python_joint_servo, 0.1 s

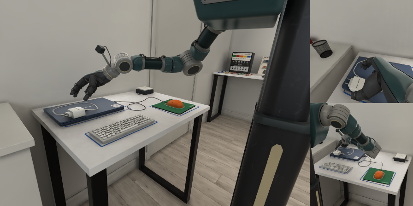R joints 35 26 -62 95 21 -41 84, 551 94 854, 3 66 -75, 100 -5 0, 77, tips 15 1 125, 23 93 125, 6 93 125, -10 40 66, -21 39 60. Torso joints 750. Base. Camera -39 430 1027, 53 -80 -30, -82 -56 5
arm.servo_j([0.614, 0.451, -1.084, 1.659, 0.360, -0.720, 1.460])
arm.gripper.move(0.077)
arm.move_thumb(0.015, 0.001, 0.125)
arm.move_index(0.023, 0.093, 0.125)
arm.move_middle(0.006, 0.093, 0.125)
arm.move_ring(-0.010, 0.040, 0.066)
arm.move_little(-0.021, 0.039, 0.060)
torso.move(0.750)
base.move(0.000, 0.000, 0.000)

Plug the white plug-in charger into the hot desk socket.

arm.servo_j([0.589, 0.427, -1.081, 1.619, 0.326, -0.695, 1.465])
arm.move_thumb(0.015, 0.000, 0.125)
